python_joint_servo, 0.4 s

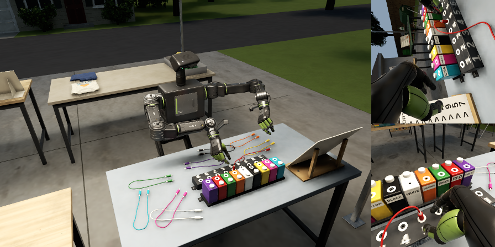R joints 85 14 -91 98 34 -86 141, 569 44 89, 40 46 -79, 75 -66 0, 12, tips 15 28 124, 15 67 125, 7 42 71, -10 41 63, -21 38 56. L joints 94 77 -84 111 79 -44 -41, 544 338 179, 65 30 -70, -42 91 0, 13, tips 15 -27 124, 15 -66 125, 6 -44 74, -10 -40 66, -21 -39 60. Torso joints 357. Base. Camera 1495 -566 935, -81 32 -49, 39 92 -4
right.servo_j([1.477, 0.241, -1.585, 1.702, 0.592, -1.505, 2.461])
right.gripper.move(0.012)
right.move_thumb(0.015, 0.028, 0.124)
right.move_index(0.015, 0.067, 0.125)
right.move_middle(0.007, 0.042, 0.071)
right.move_ring(-0.010, 0.041, 0.063)
right.move_little(-0.021, 0.038, 0.056)
left.servo_j([1.636, 1.341, -1.467, 1.932, 1.385, -0.775, -0.724])
left.gripper.move(0.013)
left.move_thumb(0.015, -0.027, 0.124)
left.move_index(0.015, -0.066, 0.125)
left.move_middle(0.006, -0.044, 0.074)
left.move_ring(-0.010, -0.040, 0.066)
left.move_little(-0.021, -0.039, 0.060)
torso.move(0.357)
base.move(0.000, 0.000, 0.000)

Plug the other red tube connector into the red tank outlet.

right.servo_j([1.597, 0.285, -1.547, 1.774, 0.846, -1.572, 2.191])
right.gripper.move(0.011)
right.move_thumb(0.016, 0.028, 0.124)
right.move_index(0.015, 0.066, 0.125)
right.move_middle(0.007, 0.043, 0.074)
right.move_ring(-0.010, 0.041, 0.066)
right.move_little(-0.021, 0.039, 0.058)
left.servo_j([1.584, 1.320, -1.486, 2.062, 0.931, -0.920, -0.163])
left.move_thumb(0.015, -0.028, 0.124)
left.move_index(0.016, -0.066, 0.125)
left.move_ring(-0.010, -0.040, 0.065)
